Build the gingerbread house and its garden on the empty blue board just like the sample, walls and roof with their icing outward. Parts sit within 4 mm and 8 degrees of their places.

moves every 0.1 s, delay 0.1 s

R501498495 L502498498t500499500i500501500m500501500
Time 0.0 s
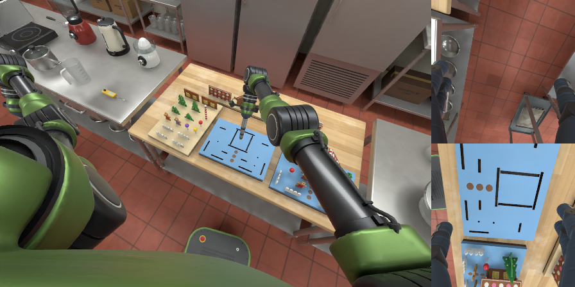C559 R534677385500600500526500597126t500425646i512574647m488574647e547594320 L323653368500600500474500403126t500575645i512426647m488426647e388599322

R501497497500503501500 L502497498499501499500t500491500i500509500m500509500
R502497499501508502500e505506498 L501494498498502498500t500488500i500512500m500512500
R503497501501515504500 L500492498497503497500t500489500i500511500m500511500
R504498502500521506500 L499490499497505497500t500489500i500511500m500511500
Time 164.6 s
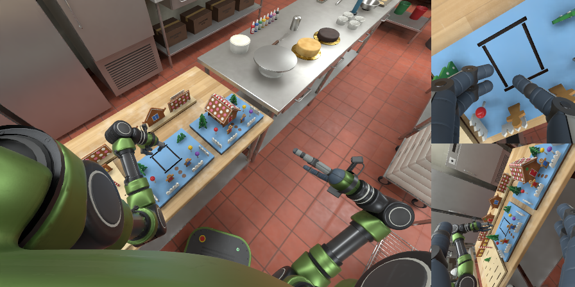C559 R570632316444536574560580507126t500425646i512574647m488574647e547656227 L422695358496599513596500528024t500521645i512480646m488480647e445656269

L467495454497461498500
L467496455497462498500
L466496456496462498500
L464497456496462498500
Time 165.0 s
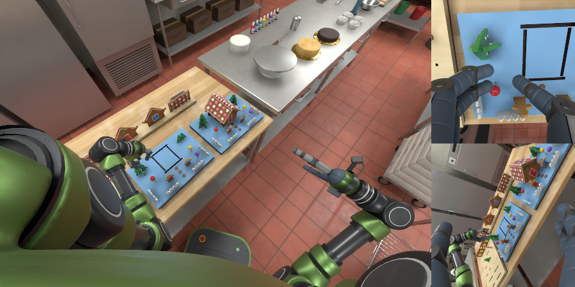C559 R570632316444536574560580507126t500425646i512574647m488574647e547656227 L411694342495600508575499566024t500521645i512480646m488480647e451656258

L462497457496461498500
L461498457496461498500
L460499457496461498500
L460500458496461498500
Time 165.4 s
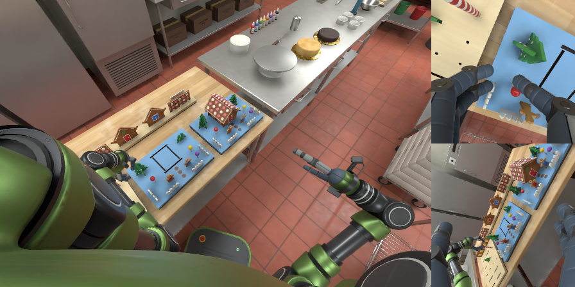C559 R570632316443536574560580507126t500425646i512574647m488574647e547656227 L399693328496600501539501592024t500521645i512480646m488480647e456656254

L460502459495461498500
L459504461495461498500
L459507465494462497500
L459510469494463497500
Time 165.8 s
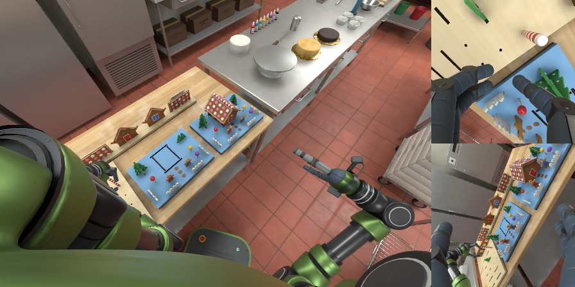C559 R570632316444536574560580507126t500425646i512574647m488574647e547656227 L386693315500600495495505600024t500521645i512480646m488480647e458656256

L459515472492464497500
L459519475492465497500
L464523479492468497500
L470525482493473498500
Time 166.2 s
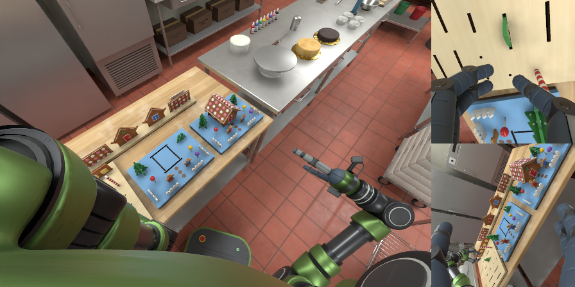C559 R570632316444536574560580507126t500425646i512574647m488574647e547656227 L373698305508599489455513588024t500521645i512480646m488480647e453656260

L481525487495481499500
L490523490497489499500
L496515494498495500500
hold
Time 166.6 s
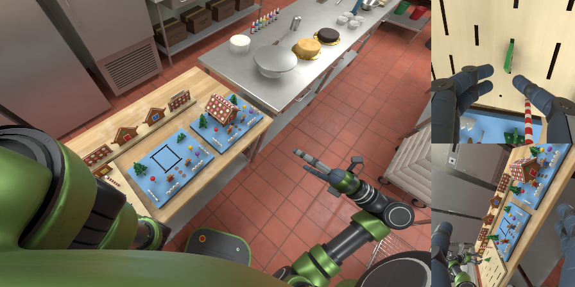C559 R570632316444536574560580506126t500425646i512574647m488574647e548656227 L365706300514598485435520573024t500521645i512480646m488480647e448656262

hold
hold
hold
L500507499
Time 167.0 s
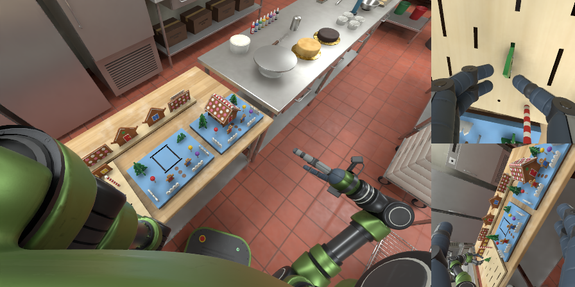C559 R570632316444536574560580507126t500425646i512574647m488574647e547656227 L365708300514598485434521572024t500521645i512480646m488480647e448656262

L500514499
L501518499
L501517499500499499500
L501512499
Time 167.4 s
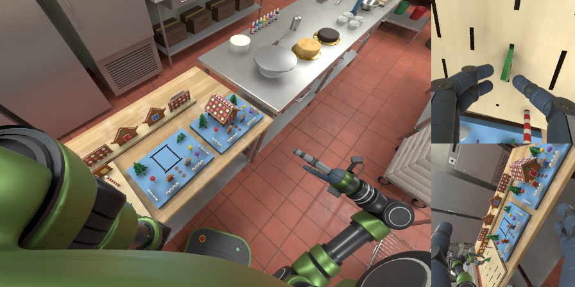C559 R570632316444536574560580506126t500425646i512574647m488574647e547656227 L365712300514598485434521572024t500521645i512480646m488480647e448656262

L500506499
hold
Lt500496500i500504500m500505500
hold
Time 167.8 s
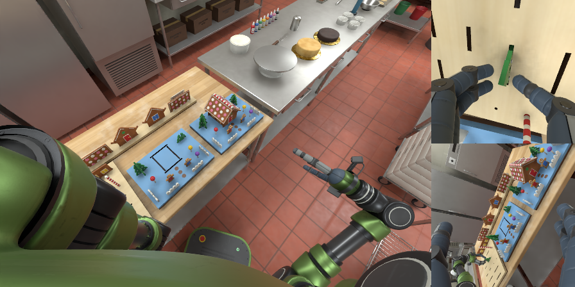C559 R570632316444536574560580506126t500425646i512574647m488574647e547656227 L365714300515598485433521571023t500520645i512480646m488480647e448656262

Lt500496500i500505500m500506500
Lt500496500i500505500m500506500
Lt500496500i500505500m500506500
Lt500496500i500505500m500506499
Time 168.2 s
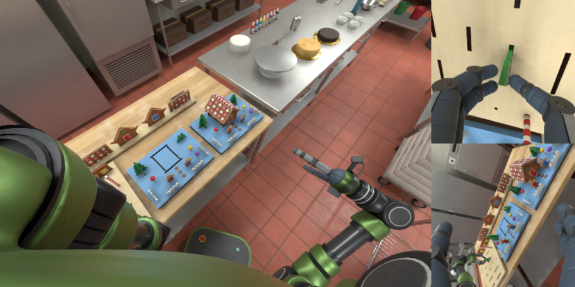C559 R570632316444536574560580507126t500425646i512574647m488574647e547656227 L365714300515598485433521571012t500515645i512486646m488487647e448656262

Lt500496500i500505500m500506499
Lt500496500i500505500m500505500
Lt500501500i500505500m500499500
Lt500499500i500501500m500501500
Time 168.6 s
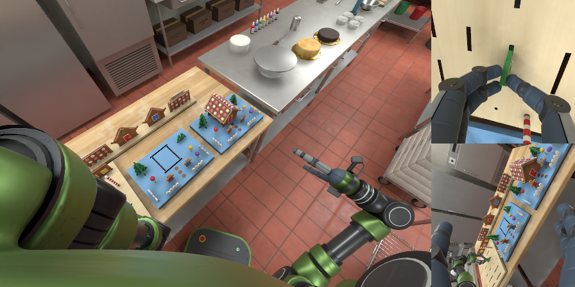C559 R570632316444536574560580506126t500425646i512574647m488574647e547656227 L365714300515598485433521571004t500512646i512491647m488491647e448656262

Lt500493497i500504498m500506497
Lt500487494i500508496m500510496
L500499499t500488495
L500494499
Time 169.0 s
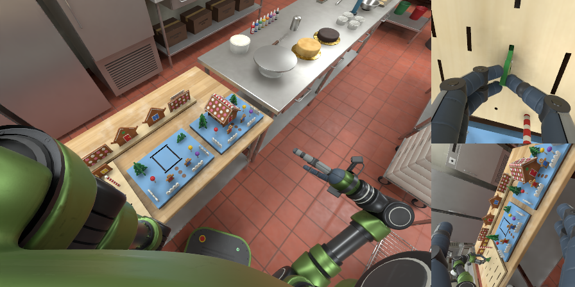C559 R570632316444536574560580506126t500425646i512574647m488574647e547656227 L365714299515598485433521571002t500511645i512492646m488492646e448656262

L500488499
L500483499
L500481499i500508496m500509496
L500485499t500489495
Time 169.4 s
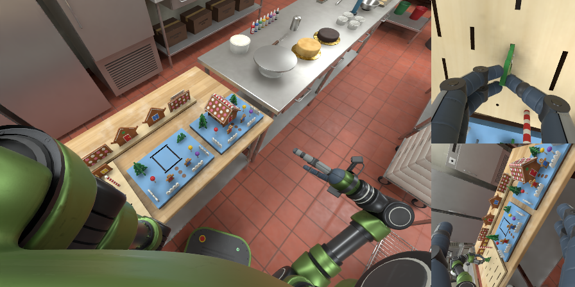C559 R570632316444536574560580506126t500425646i512574647m488574647e547656227 L365711299515598485433521571001t500510645i512492646m488492646e448656262

Li500509496m500510496
Lt500488495
hold
hold
L503489502500502500500t500488494i500510496m500511495
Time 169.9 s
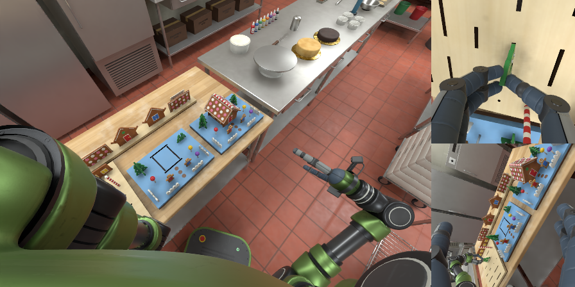C559 R570632316444536574560580506126t500425646i512574647m488574647e547656227 L365708299515598485433521571001t500510645i512492646m488492647e448656262

L508479506500504500500t500487494
L516469515500508500500
L525465523500512500500i500511495m500512495
L534462533500517500500
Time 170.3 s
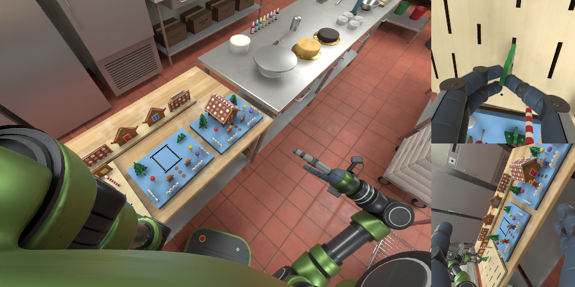C559 R570632316444536574560580507126t500425646i512574647m488574647e548656227 L367703301514598484436521574001t500510644i512492646m488492647e448656262

L542461541500520500500t500486494i500512495m500513494
L546463546500523499500
L549466549500524499500
L549468551500525499500
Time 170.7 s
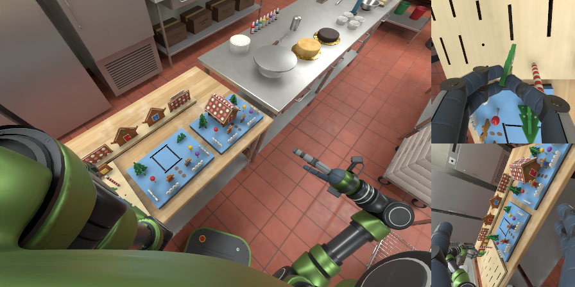C559 R570632316444536574560580506126t500425646i512574647m488574647e547656227 L379690314510598481453521586001t500510645i512492646m488493646e449656261

L550470553500525499500
L551473554500525499500
L552476555500525500500
L551482556500526500500
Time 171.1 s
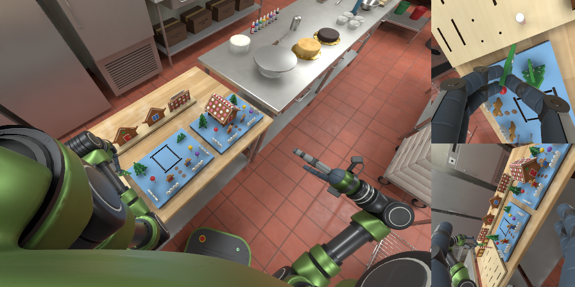C559 R570632316444536574560580506126t500425646i512574647m488574647e547656227 L395680331504598478479522595001t500510645i512492646m488493646e446656265

L550488557500526499500
L550496558500526498500
L551501559501526498500
L552506560501526498500
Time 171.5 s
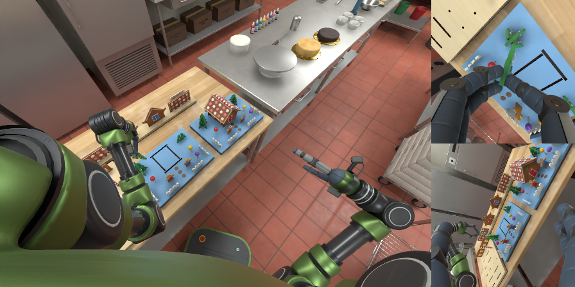C559 R570632316444536574560580506126t500425646i512574647m488574647e547656227 L411676350497597477508523597001t500510645i512492646m488493646e443655274

L552509560501526498500
L551512560501526498500
L551514560501525498500
L549517558501525498500
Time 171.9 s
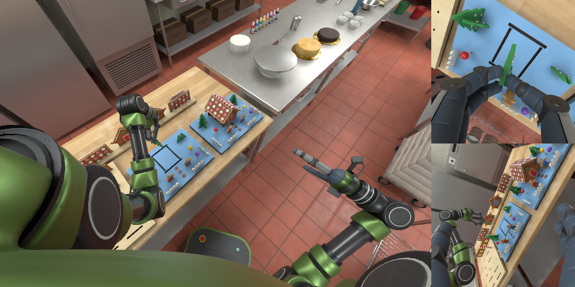C559 R570632316444536574560580506126t500425646i512574647m488574647e547656227 L428679369492597479536523590001t500510645i512492646m488493646e443653287

L546519554501523498500
L539523546501520498500
L531525536501516499500
L520525523501510499500
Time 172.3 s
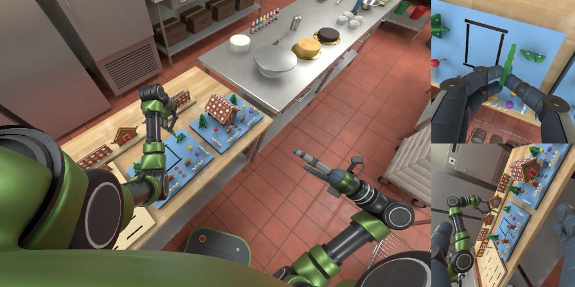C559 R570632316444536574560580506126t500425646i512574647m488574647e547656227 L443685387488598481559522577001t500510645i512492646m488493646e445648301

L511522512501506500500
L504514505
hold
hold
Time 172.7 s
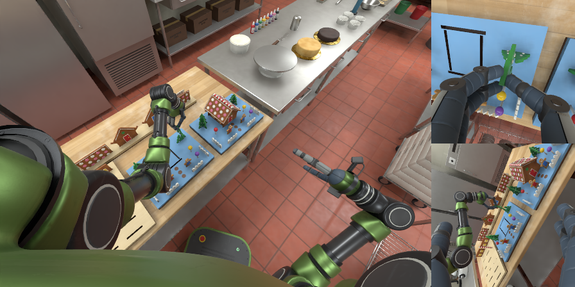C559 R570632316444536574560580506126t500425646i512574647m488574647e547656227 L448692394487598482566522572001t500510645i512492646m488493646e447646305

hold
L500500499
hold
L500500499500499500500
L500500499499499501500
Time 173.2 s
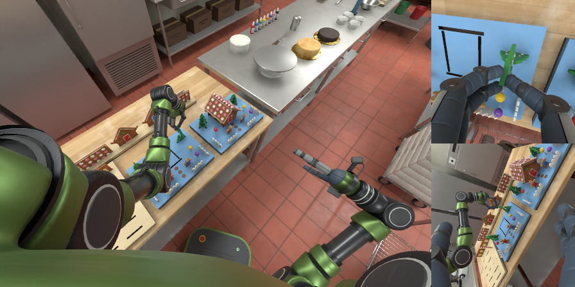C559 R570632316444536574560580506126t500425646i512574647m488574647e547656227 L448693394487598483567521571001t500510645i512492646m488493646e447646305

L500504499498498501500
L500511499
L500517499
L500520499
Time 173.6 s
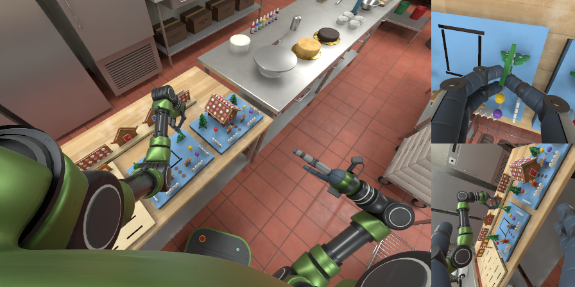C559 R570632316444536574560580506126t500425646i512574647m488574647e547656227 L448695394486597481565523572001t500510645i512492646m488493646e447645306

L500518499
L500513499
L500509499
L500507499
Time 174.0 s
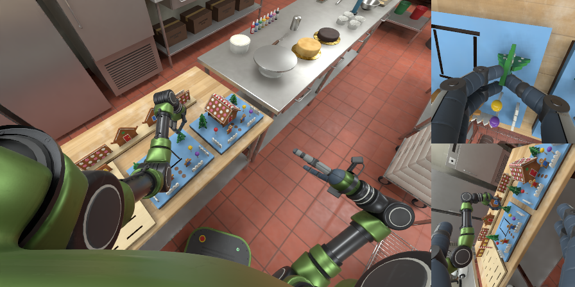C559 R570632316444536574560580506126t500425646i512574647m488574647e547656227 L448701394486597481565523572001t500510645i512492646m488493646e447645306

L500506499
L500506499
hold
L500502498
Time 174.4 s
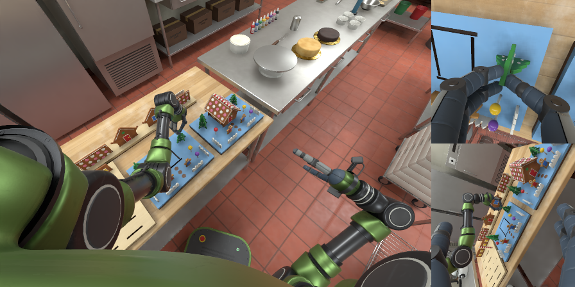C559 R570632316444536574560580506126t500425646i512574647m488574647e547656227 L448704394486597481565523572001t500510645i512492646m488493646e447645305

hold
L500500499
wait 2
L500503499
L500506499
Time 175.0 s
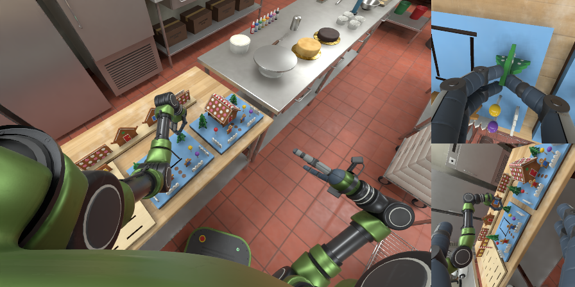C559 R570632316444536574560580506126t500425646i512574647m488574647e547656227 L449704394486597481565523572001t500510645i512492646m488493646e447645305

L500508499
L500508499t500490496i500509496m500510496
Lt500497499i500503499m500503499
Lt500501500i500499500m500499500
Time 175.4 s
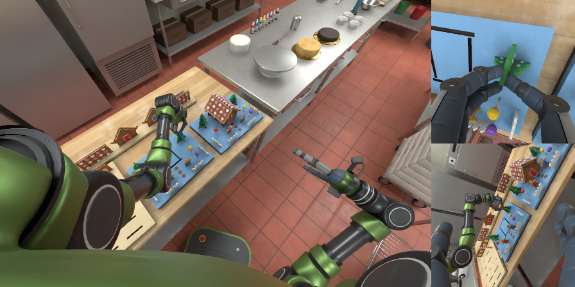C559 R570632316444536574560580506126t500425646i512574647m488574647e547656227 L449707394486597481565523572001t500510645i512492646m488493646e447645305

Lt500502500i500498500m500498500
Lt500503500i500497500m500497500
Lt500505500i500496500m500496500
Lt500506500i500494500m500493500
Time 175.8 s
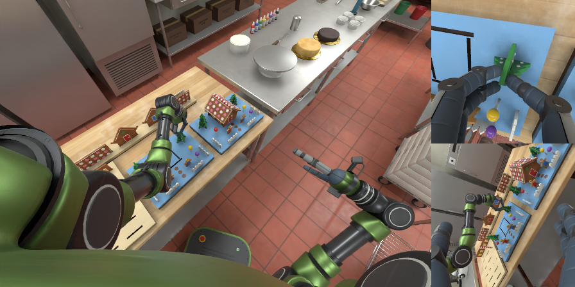C559 R570632316444536574560580507126t500425646i512574647m488574647e547656227 L449707394486597481565523572006t500512645i512490647m488490647e447645306

Lt500504501
hold
Lt500501500i500498500
L500498499
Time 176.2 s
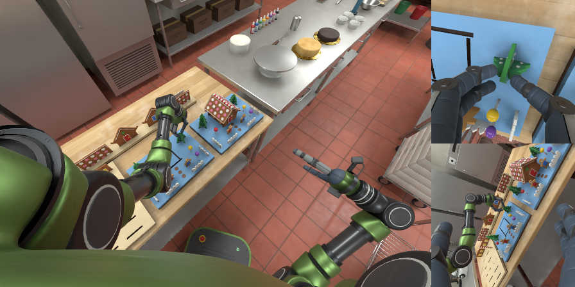C559 R570632316444536574560580507126t500425646i512574647m488574647e547656227 L449707394486597481565523572017t500518646i512484647m488483647e447645305

L499489499
L497480498500499500500
L489474494500496500500
L480474488501492500500t500503500i500497500m500497499
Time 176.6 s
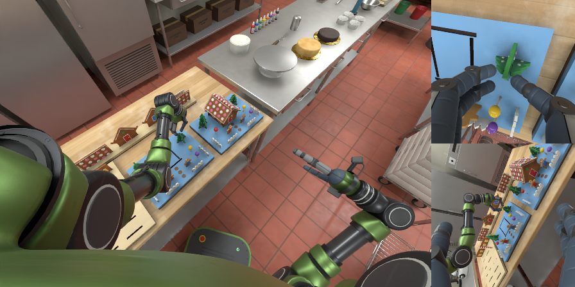C559 R570632316444536574560580506126t500425646i512574647m488574647e547656227 L448704394486597481565523573018t500518645i512483647m488483647e447646305

L466478480501486500500
L453482474502480501500
L442488468502476501500m500499500
L435492464502473501500
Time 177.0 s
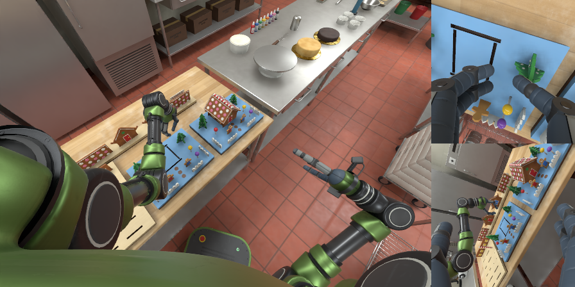C559 R570632316443536574560580507126t500425646i512574647m488574647e547656227 L437697388489598481552522583023t500521645i512480647m488480646e444648300

L432496461502472501500
L431498461502471501500
L431499460503471502500
L431499460503471502500
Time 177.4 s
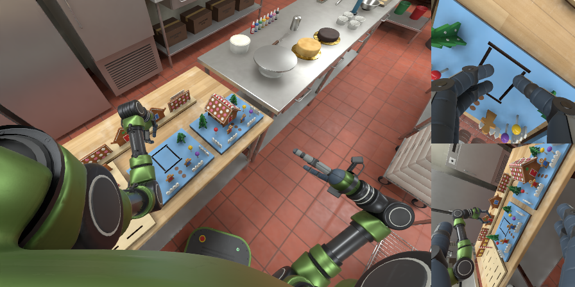C559 R570632316444536574560580507126t500425646i512574647m488574647e547656227 L414695376495598481522520595024t500521645i512480647m488480646e440652290

L430499460503471502500
L430500460503471501500
L431500460503471501500
L431501460503471501500
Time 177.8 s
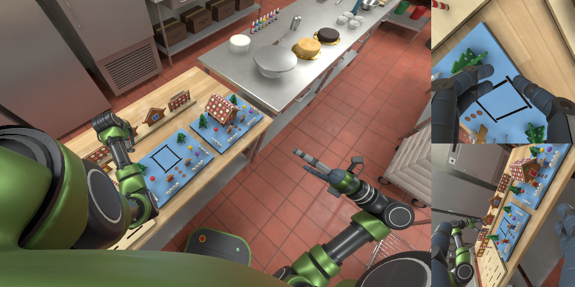C559 R570632316443536574560580507126t500425646i512574647m488574647e547656227 L391695363500599484489516598024t500521645i512480647m488480646e437653283

L431502459503471502500
L431503460504471502500
L434504460504472502500
L438507462504473502500
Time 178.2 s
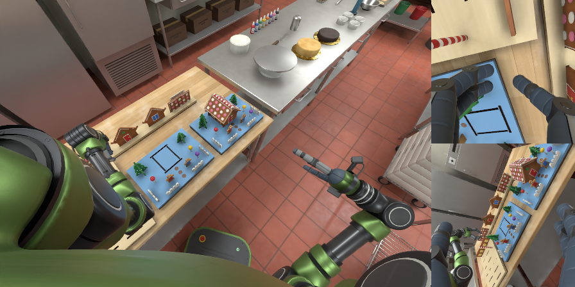C559 R570632316444536574560580507126t500425646i512574647m488574647e547656227 L369696351504599489458512590024t500521645i512480647m488480646e433653279

L447512467503477501500
L458517473502481501500
L472519481501487501500
L485519488
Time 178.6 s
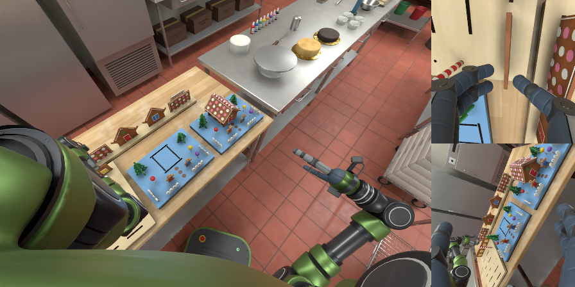C559 R570632316444536574560580506126t500425646i512574647m488574647e548656227 L352701341506600493436509576024t500521645i512480647m488480646e428653278

L494514494
hold
hold
hold
